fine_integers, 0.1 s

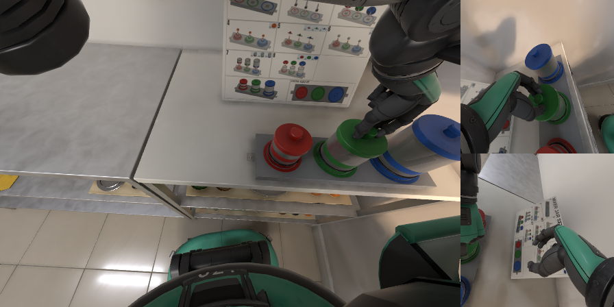R 487 -395 291, 0 1 -100, 58 82 1, 39, tips 15 19 124, 24 73 125, 6 74 125, -10 40 66, -22 40 59. L 324 -308 131, -5 -2 -100, -15 99 -1, 24, tips 14 -28 124, 23 -67 126, 6 -67 125, -10 -43 56, -22 -42 51. Base. Camera 180 -12 356, 49 -10 -87, -14 -99 3
48698,-39496,29072,-9518,-29899,-128,3948,1537,1934,12435,2363,7339,12539,635,7425,12536,-968,3990,6606,-2178,3956,5942,32383,-30764,13133,2256,-30857,253,2416,1373,-2773,12387,2335,-6694,12573,567,-6684,12479,-1019,-4272,5621,-2203,-4152,5102,0,0,0

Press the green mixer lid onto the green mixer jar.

48712,-39493,29027,-9516,-29893,-123,3927,1526,1928,12437,2359,7309,12538,636,7408,12531,-970,3983,6606,-2166,3957,5949,32411,-30785,14292,2254,-30857,269,4331,1473,-1573,12387,2335,-7394,12473,567,-7484,12479,-1019,-4172,6021,-2103,-3952,5602,10,4,2
